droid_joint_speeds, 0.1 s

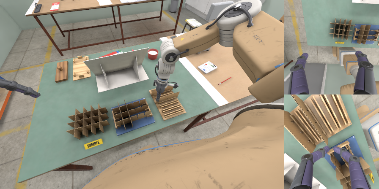R joints 95 34 -125 99 -56 1 12, 374 -274 123, -2 4 -100, -79 62 4, 10, tips 0 -13 146, 0 13 147. L joints 141 26 -126 101 -72 41 -113, 384 255 415, 0 0 -100, 0 -100 0, 126, tips 0 75 146, 0 -74 147. Torso joints 599. Base. Head -25 55. Camera 83 -31 677, 52 -24 -82, -42 -91 0

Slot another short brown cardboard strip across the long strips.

[-0.16, 0.54, 0.16, -0.40, -0.24, 0.13, -2.01, 0.92, 0.000, 0.000, 0.000, 0.000, 0.000, 0.000, -0.03, 0.01, 0.00, 0.03, 0.02, -0.04, 0.03, 0.00, 0.000, 0.000, 0.000, 0.000, 0.000, 0.000, 0.013, 0.000, 0.000, 0.00, 0.00, 0.00]
